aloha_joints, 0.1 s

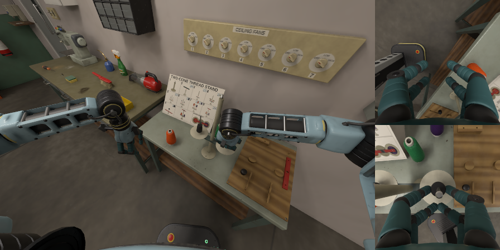R joints 91 38 -103 113 -116 85 18, 481 -148 190, 32 -19 -93, -51 -86 0, 22, tips 19 -18 131, 19 21 131, -19 7 127, -19 -6 127. L joints 92 68 -95 122 -91 87 54, 402 252 228, 0 1 -100, 100 0 0, 34, tips 19 25 131, 19 -25 131, -19 -25 131, -19 25 131. Torso joints 702. Base. Camera 132 7 674, 68 5 -73, 8 -100 0
[1.611, 1.185, -1.659, 2.131, -1.587, 1.525, 0.944, 0.30, 0.019, 0.025, 0.131, 0.019, -0.025, 0.131, -0.019, -0.025, 0.131, -0.019, 0.025, 0.131, 1.585, 0.671, -1.798, 1.965, -2.016, 1.478, 0.319, 0.20, 0.019, -0.018, 0.131, 0.019, 0.021, 0.131, -0.019, 0.007, 0.127, -0.019, -0.006, 0.127, 0.702, 0.000, 0.000, 0.000]

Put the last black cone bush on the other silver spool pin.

[1.611, 1.184, -1.659, 2.129, -1.587, 1.525, 0.943, 0.30, 0.019, 0.025, 0.131, 0.019, -0.025, 0.131, -0.019, -0.025, 0.131, -0.019, 0.025, 0.131, 1.566, 0.669, -1.809, 1.954, -2.038, 1.458, 0.321, 0.07, 0.019, -0.007, 0.128, 0.019, 0.001, 0.123, -0.019, 0.003, 0.125, -0.019, -0.002, 0.125, 0.702, 0.000, 0.000, 0.000]
